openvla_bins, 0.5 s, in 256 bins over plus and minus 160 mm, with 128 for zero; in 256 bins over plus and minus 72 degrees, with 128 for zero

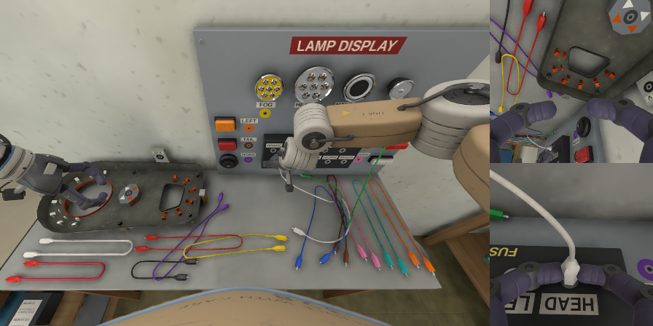R 119 9 642, -1 12 99, -100 -1 -1, 9, tips 0 -14 129, 0 12 129. L -341 66 456, 38 40 83, -50 -67 55, 26, tips 0 22 130, 0 -21 131. Base. Head 0 50. Camera 1469, 0 -63 -77

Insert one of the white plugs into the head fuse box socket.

128 127 128 128 128 128 32 128 110 139 128 152 143 128 129 127 128 128 128 53 128 128 128 128 128 128 128 128 128 128 128
